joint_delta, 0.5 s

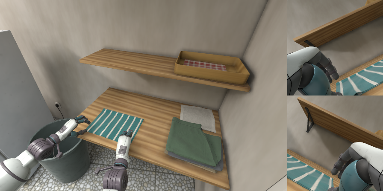R joints 13 12 -10 109 -5 -14 20, 697 -147 829, 74 17 -65, 65 4 76, 33, tips 21 31 153, 30 85 155, 6 85 154. L joints 14 13 -10 109 -2 -13 18, 698 145 829, 74 -19 -64, -64 5 -76, 34, tips 21 -31 153, 30 -85 155, 6 -85 154. Torso joints 501. Base. Camera 246 -394 1504, 78 26 -57, 33 -94 2

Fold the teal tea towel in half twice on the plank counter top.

R518534485565543339511501t500499500i500501500m500501500 L518534483564522346531501t500501500i500499500m500499500 B500500500
